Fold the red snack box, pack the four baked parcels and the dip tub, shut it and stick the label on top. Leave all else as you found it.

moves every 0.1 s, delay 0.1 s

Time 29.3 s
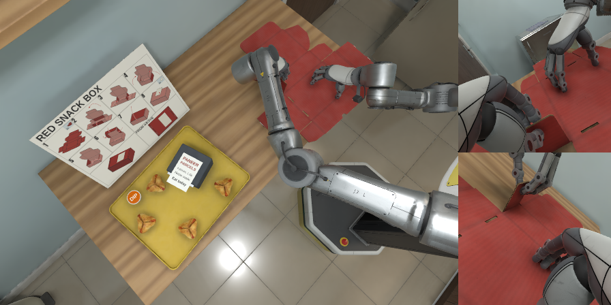C575 R594732374499600502424498565093t510496634i525606636m506605635r489606631e693718356 L546721377521598501426516434000t519450629i525437634m507436633r489436632e547670283

Rt500515502i500494501 L504502504492500509500t502480490
Rt500513501m500497501 Lt501482492i498518493m500507498
Rt500510501i500496500m500498501 Lt501484492i499516494m500506498r500504499
Rt500508501i500498500 L499503500t502480490i499517493m500506498
Rt500507501m500499501 Lt502476487i498519492m500507497
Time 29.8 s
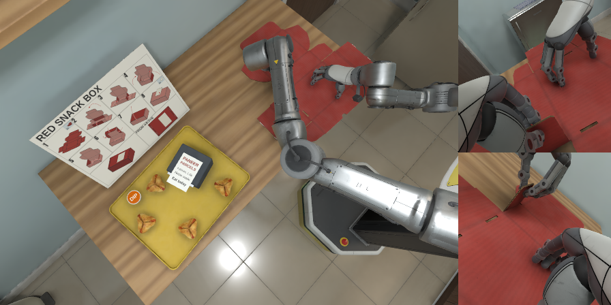C575 R594732374499600501424499564093t510495634i525604636m506605634r489606631e693718356 L548721378509599490425500433000t519451630i524438634m506437634r489437631e547666287

Rt500505501i500499500 L500503499t503474486i497521491m500509497r500505498
Rm500500501 L505499494501500501500t503474486
Rt500504500 L511495487502500502500t503474486
Rt500504501i500500501 L515494481504500504500t503473485r500504499
Rt500504501i500501500 L518497478507500506500t503472484r500502500
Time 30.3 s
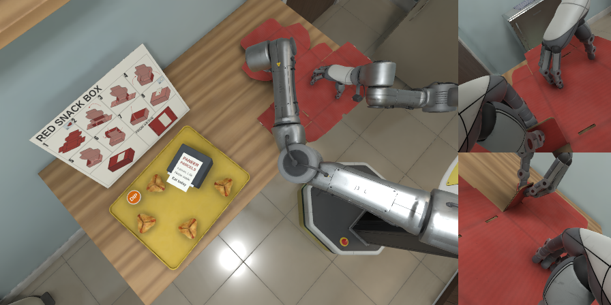C575 R594732374499600501423499564094t509494633i525604635m506604634r489606631e693718356 L549719376507599492425500433000t518452631i518439634m506439634r489438631e546668282

L520501477509500507500t503472484m500507497r500501500
Rt500503501 L520504477509500508500t503472484r500502500
L520509478510500509500t503472484
L519512479511500509500t503472483i503520490
L517516480512500510500t503471483i503521490
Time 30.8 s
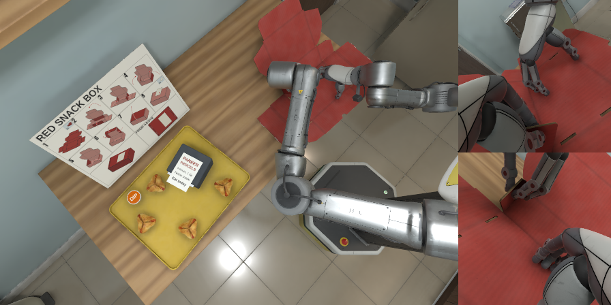C575 R594732374499600501423499564093t509495634i525604636m506605634r489606631e693718356 L557719367492599508426500433000t518452631i518439634m506439634r489439632e542676262

L516517483512499510500t502471483
L514514491509494507500t502472484i501521490
Rt500502500 L512509499507487502500t502471483i496518491
L511506504506484500500t503470483m499506498
L511506505506483500500t503470483
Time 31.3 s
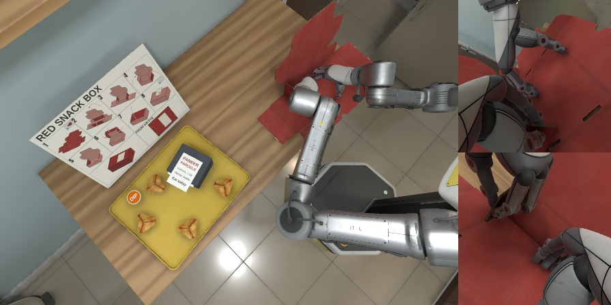C575 R594732374499600501423499564093t509495634i525604635m506605634r489606631e693718357 L563724362476594525432503427000t518452631i527440635m507439633r489439632e548688248

L510505506506483500500t503470483i495519491
L509504507506483500500t503470483
L508503508505483500500t503470483
L507502508505484500500t503470482
L506502506503489500500t503471482i495520490
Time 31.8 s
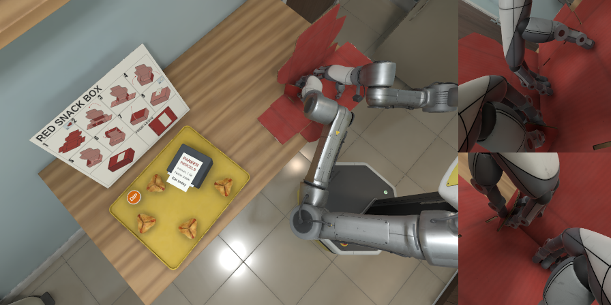C575 R594732374499600501423499564094t509495633i525604635m506605634r489606631e693718357 L566725366468591527457512410000t518452631i527439635m506439634r489438632e562703247

Lt503471483
Lt503470483
Lt504470483
L504503500t503473485i491517492m500505498r500502500
L503510500t503478489i491515493m500503499r500501500
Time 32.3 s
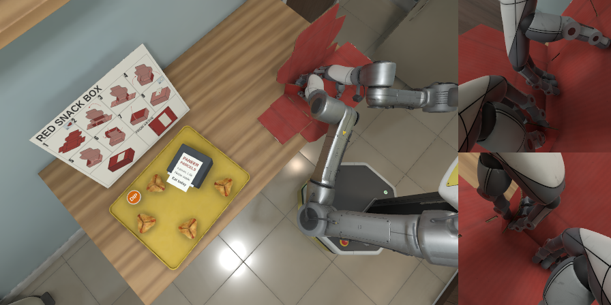C575 R594732374499600501423499564094t509494633i525604635m506604634r489606631e693718357 L567725367464589527466514407000t518453631i531441634m506439634r489438632e568707249

L503517499t502481491i492514494m500502499
L502520499t502485493i494513494m500501499
L499520500t502488495i496512495m501500500r500505498
L498522500t502490496i497512495m501499501
R503513500t500505501i500498501m500496502r500492500 L498524500t502491497i499511496r500503499
